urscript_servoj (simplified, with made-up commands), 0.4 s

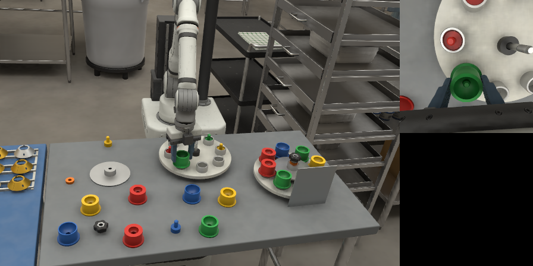R joints 7 13 124 0 43 -19, 465 -46 71, 0 0 -100, -21 98 0, 51. Torso joints 470. Base. Camera 1642 -316 912, -82 23 -52, 21 97 10
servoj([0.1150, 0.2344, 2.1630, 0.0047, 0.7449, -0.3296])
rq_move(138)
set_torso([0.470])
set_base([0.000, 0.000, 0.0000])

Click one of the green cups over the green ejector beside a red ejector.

servoj([0.1150, 0.2341, 2.1621, 0.0051, 0.7440, -0.3259])
rq_move(40)
set_base([0.000, 0.000, 0.0003])
